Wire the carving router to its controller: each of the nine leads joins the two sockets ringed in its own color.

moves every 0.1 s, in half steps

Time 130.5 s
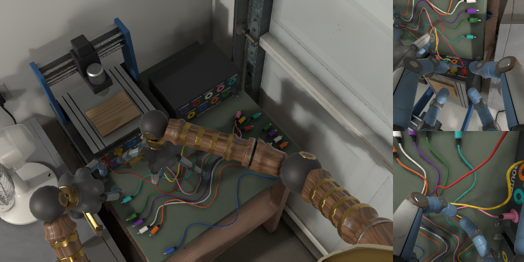C560 R463853417499600500523500597013t500484663i642493661m500516662r353500657e562786380 L424813384520584551482554418062t500541679i540500678m500459679r460500679e449812272

R503500507i505507496
R504500505499508498500i506508496 L503500501499500498500
R504500505i506509495
Ri506510495
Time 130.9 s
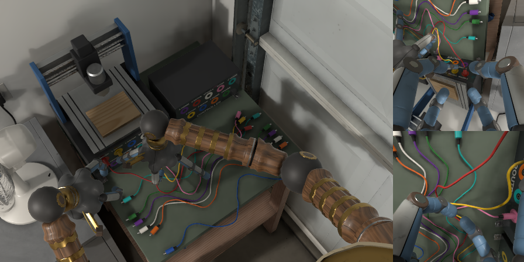C560 R463854417499600500523500597013t500484663i643493660m500516662r353500657e562786380 L424813384521584550482554418062t500541679i540500678m500459679r460500679e449812271

Ri505511495
Ri509512492
Ri510512490 L503500501
Ri512513488
Ri511513489 L503500501
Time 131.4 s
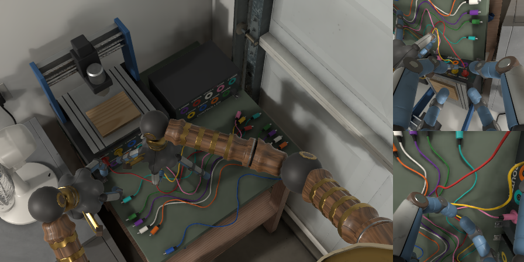C560 R463854417499600500522500598013t500484663i644496659m500516662r353500657e562786380 L424813384521584550482554418062t500541679i540500678m500459679r460500679e449812271

Ri510514489
Ri507514492
R502502510i508514492
R502524514i506514493e487492499
